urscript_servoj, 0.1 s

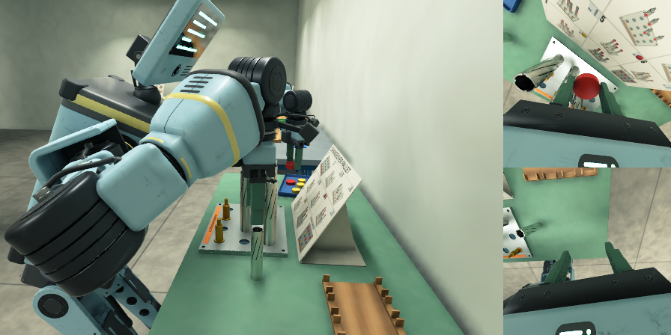R joints 135 79 -77 122 -67 115 -131, 342 -387 317, 0 1 -100, -1 -100 -1, 65. L joints 134 27 -102 86 107 -90 72, 540 136 238, 0 2 -100, 25 -97 -2, 45. Torso joints 428. Base. Camera 277 -885 542, 11 95 -29, 99 -11 2
servoj([2.3550, 1.3817, -1.3362, 2.1272, -1.1696, 2.0120, -2.2849]) # right
rq_move(105) # right
servoj([2.3444, 0.4687, -1.7744, 1.5071, 1.8752, -1.5683, 1.2603]) # left
rq_move(150) # left
set_torso([0.428])
set_base([0.000, 0.000, 0.0000])

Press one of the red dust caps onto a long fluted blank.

servoj([2.3511, 1.3834, -1.3387, 2.1285, -1.1724, 2.0088, -2.2870]) # right
servoj([2.3703, 0.4061, -1.7300, 1.5360, 1.9131, -1.5882, 1.3428]) # left
rq_move(172) # left
set_base([0.000, 0.000, -0.0001])
